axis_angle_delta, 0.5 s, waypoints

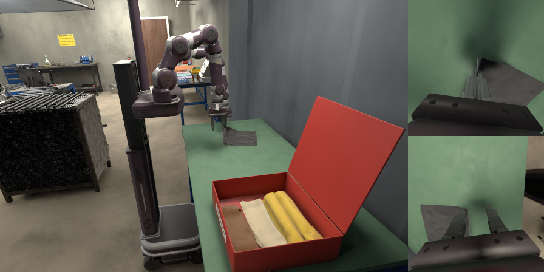R 331 -104 144, -1 0 -100, -100 2 1, 46. L 423 143 50, -1 0 -100, 100 -4 -1, 3. Base. Camera 107 -1323 631, 11 91 -40, 99 -13 -4

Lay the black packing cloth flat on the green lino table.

right position: 0.3 1.8 -0.3; rotation: 1.00 0.08 0.03 0.1
left position: 0.4 3.2 0.4; rotation: -0.10 0.06 0.99 1.7; gripper: 0.0
base: 0.0 0.0 0.0
